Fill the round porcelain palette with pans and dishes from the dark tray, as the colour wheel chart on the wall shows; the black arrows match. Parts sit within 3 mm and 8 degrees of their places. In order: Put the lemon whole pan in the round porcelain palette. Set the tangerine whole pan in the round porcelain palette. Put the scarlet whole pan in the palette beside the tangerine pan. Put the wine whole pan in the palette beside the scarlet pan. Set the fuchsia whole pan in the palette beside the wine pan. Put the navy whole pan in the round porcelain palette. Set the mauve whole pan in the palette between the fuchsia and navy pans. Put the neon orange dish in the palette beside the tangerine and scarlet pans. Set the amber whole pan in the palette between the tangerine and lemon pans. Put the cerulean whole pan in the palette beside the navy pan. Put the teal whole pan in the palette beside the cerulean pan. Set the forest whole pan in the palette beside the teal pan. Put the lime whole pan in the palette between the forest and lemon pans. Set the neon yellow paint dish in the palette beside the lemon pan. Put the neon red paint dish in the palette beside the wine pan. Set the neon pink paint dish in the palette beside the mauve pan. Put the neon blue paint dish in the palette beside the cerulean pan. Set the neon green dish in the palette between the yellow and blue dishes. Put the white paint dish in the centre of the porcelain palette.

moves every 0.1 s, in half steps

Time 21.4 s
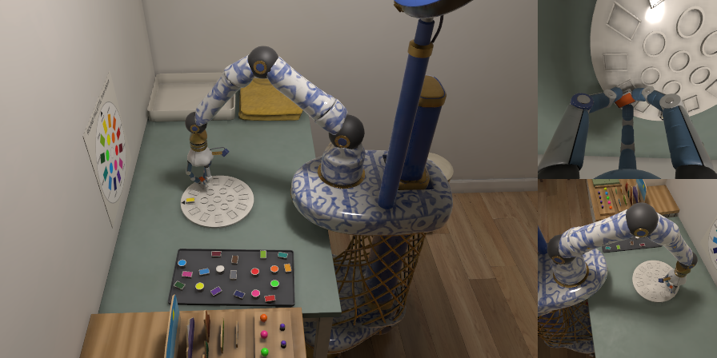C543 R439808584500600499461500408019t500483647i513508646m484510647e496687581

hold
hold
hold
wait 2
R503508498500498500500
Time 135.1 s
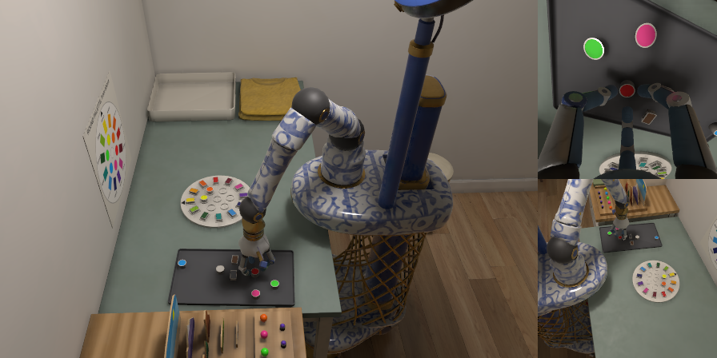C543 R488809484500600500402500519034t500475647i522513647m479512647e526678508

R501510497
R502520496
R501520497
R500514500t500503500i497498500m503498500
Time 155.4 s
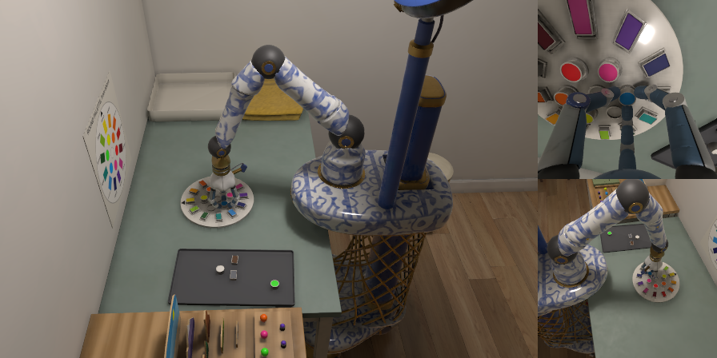C543 R460811557500600500514500401025t500480646i518510646m483510647e500678565

Rt500497500i502501500m498501500
Rt500496500i503502500m497502500
Rm497502500
R500498500
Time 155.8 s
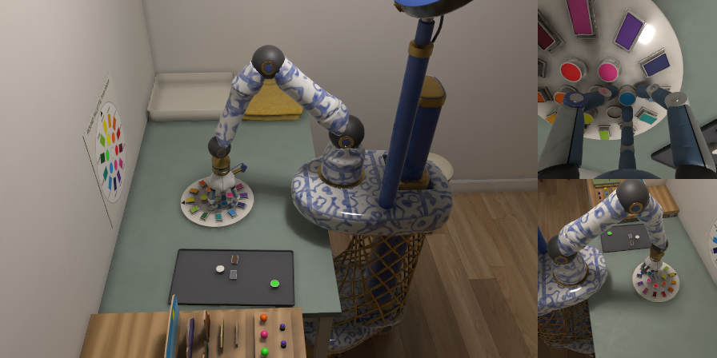C543 R460811557500600500514500401031t500476646i520511646m480512647e500678565

R500488500t500499500i501501500
R504476495
R514468476
R525466451
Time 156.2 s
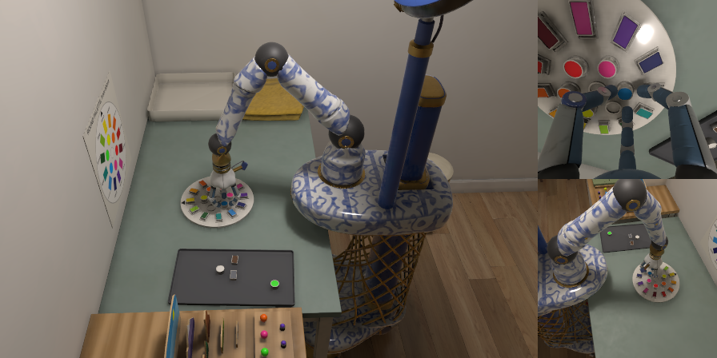C543 R461807555500600500514500401033t500475646i521512646m479512647e503675564

R537472428
R547480413
R551488407
R551492404
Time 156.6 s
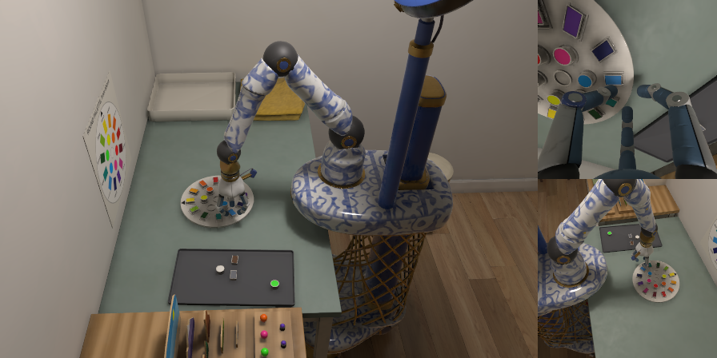C543 R470803538500600500514500401033t500475646i521512646m479512647e508670554

R551494404500498500500
R552494406
R552498406
R551500407499500498500
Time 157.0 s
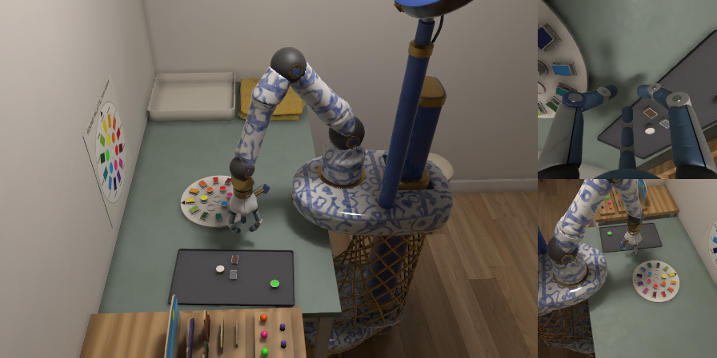C543 R480802520499600500515501401033t500475646i521512646m479512647e514668541

R550502405e523504439
R550502405
R552506406
R551508407499498498500
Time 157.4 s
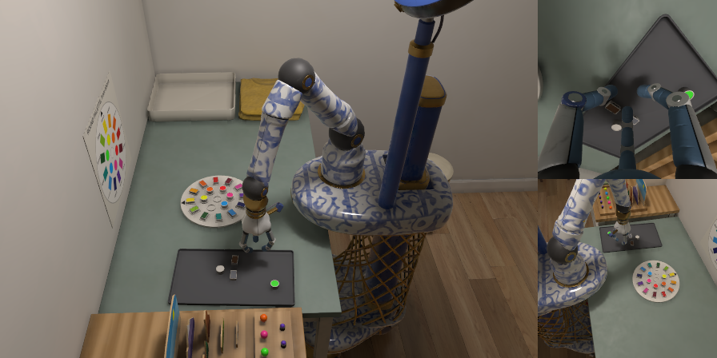C543 R491802497500600501515501401033t500475646i521512646m479512647e519669528

R551510407
R548514411
R542516423
R534518439
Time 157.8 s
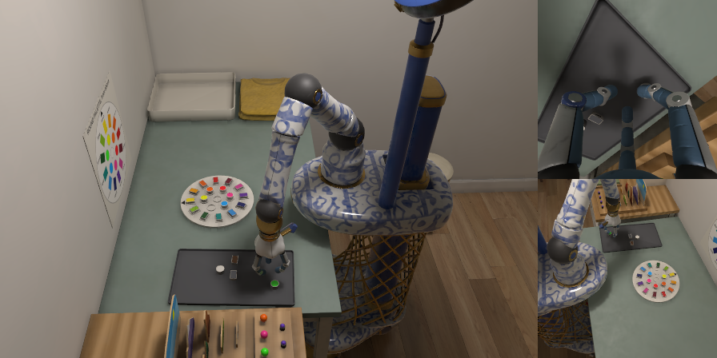C543 R501805479500600501516501401033t500475646i521512646m479512647e522674516

R521518460
R513516479
R505508493
hold
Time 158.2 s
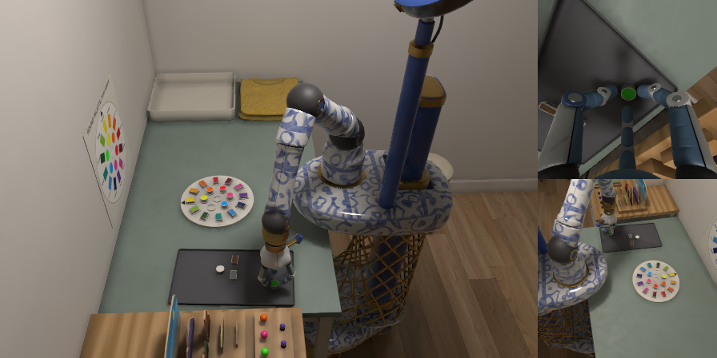C543 R504808473500600500516500401033t500475646i521512646m479512647e523677512

hold
hold
R499502498
R498510497500498500500
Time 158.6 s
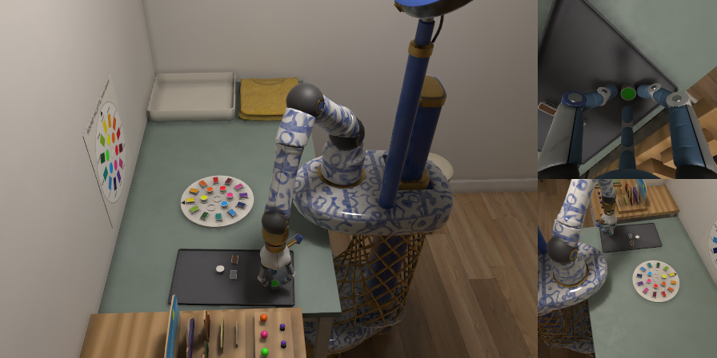C543 R504809473500600500516500401033t500475646i521512646m479512647e523677512

R499518494
R499520494
R499516498t500502500i498499500m503498500
R498510501t500505500i496498500m505497500
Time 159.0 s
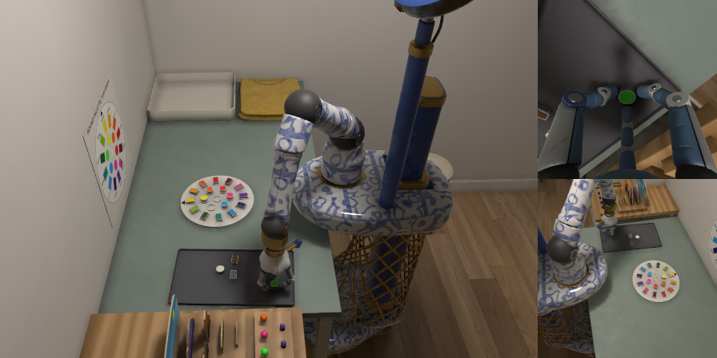C543 R504813472501600500517500401032t500476646i521512646m480512647e522679509

R500506500
Rt500505500i496498500m505497500
Rt500505500i496498500m505497500
Rt500499500i496498500m501500500
Rt500502499i497498499m504498498
